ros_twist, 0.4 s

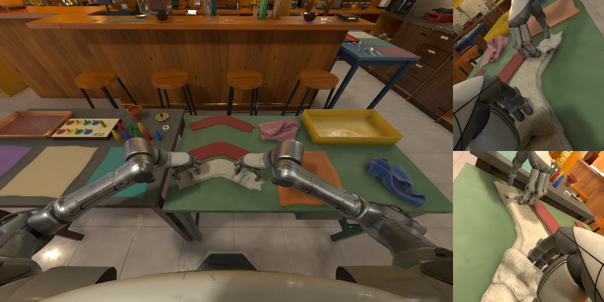R 470 -89 825, 3 3 -100, 47 88 4, 69, tips 12 8 134, 25 92 136, 6 93 136, -12 94 132. L 471 167 830, 2 -4 -100, -44 89 -5, 69, tips 12 -8 134, 25 -94 135, 7 -93 135, -11 -94 131. Base. Head 0 50. Camera 130 2 1398, 64 0 -77, 0 -100 0

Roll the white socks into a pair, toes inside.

right_twist: {linear: {x: 0.004, y: 0.018, z: 0.046}, angular: {x: 0.11, y: -0.05, z: 0.00}}
right_gripper: {position: 0.069}
right_thumb: {thumb_x: 0.000, thumb_y: 0.000, thumb_z: 0.000}
right_index: {index_x: 0.000, index_y: 0.002, index_z: -0.003}
right_middle: {middle_x: 0.000, middle_y: 0.000, middle_z: 0.000}
right_ring: {ring_x: 0.000, ring_y: 0.000, ring_z: 0.000}
left_twist: {linear: {x: 0.008, y: -0.022, z: 0.042}, angular: {x: -0.12, y: -0.06, z: 0.00}}
left_gripper: {position: 0.069}
left_thumb: {thumb_x: 0.000, thumb_y: 0.000, thumb_z: 0.000}
left_index: {index_x: 0.000, index_y: 0.000, index_z: 0.000}
left_middle: {middle_x: 0.000, middle_y: 0.000, middle_z: 0.000}
left_ring: {ring_x: 0.000, ring_y: 0.000, ring_z: 0.000}
cmd_vel: {linear: {x: 0.000, y: 0.000}, angular: {z: 0.000}}
head: {pan: 0.00, tilt: 0.00}
